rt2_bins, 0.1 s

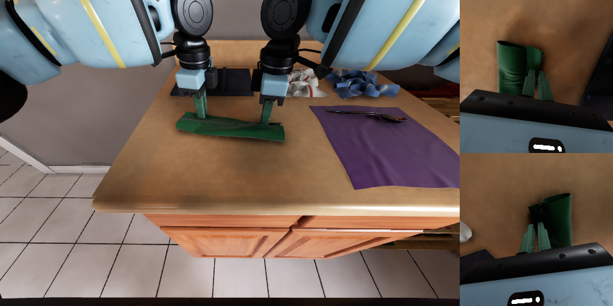R 567 -91 920, 3 0 -100, -98 18 -3, 8. L 600 77 918, 3 2 -100, 98 -19 3, 8. Base. Head 0 49. Camera 235 0 1159, 66 0 -75, 0 -100 0

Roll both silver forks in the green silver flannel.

0 129 128 127 126 123 128 234 128 127 128 127 122 128 234 128 128 128 128 128
